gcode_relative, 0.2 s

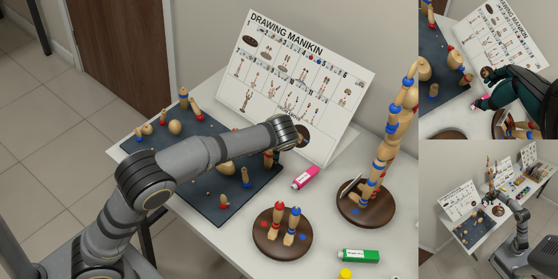R 562 -68 955, 0 0 -100, 92 39 0, 40, tips 13 13 105, 20 65 105, 5 65 105. Base. Camera -96 -493 1885, 46 47 -76, 71 -70 -1

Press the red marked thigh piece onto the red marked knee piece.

G91 G1 X20.7 Y29.6 Z-16.8 A0.0 B0.0 C0.0 S39.8
